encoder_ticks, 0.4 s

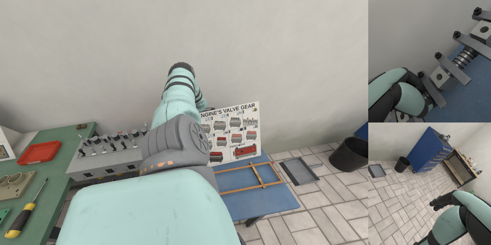R joints 77 102 -61 121 107 -68 51, 456 -324 1119, 0 -1 -100, 98 21 0, 81, tips 13 -10 103, 18 89 104, 3 90 105. L joints 39 91 -106 68 111 -21 81, 225 712 750, -2 -30 -95, -5 -95 30, 0, tips 12 -39 101, 18 -44 104, 3 -41 102. Torso joints 273. Base. Head 79 43. Camera 57 85 1404, 7 71 -70, 98 -19 -9
2925,3206,1359,3424,3270,1280,2627,81,13,-10,103,18,89,104,3,90,105,2496,3088,838,2822,3316,1805,2972,0,12,-39,101,18,-44,104,3,-41,102,273,0,0,2048,2946,2540

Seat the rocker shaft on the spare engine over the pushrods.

2923,3208,1358,3424,3270,1284,2624,81,13,-10,103,18,89,104,3,89,105,2506,3099,831,2835,3299,1803,2988,0,18,-65,85,16,-21,91,4,-37,100,274,0,0,2048,2946,2540
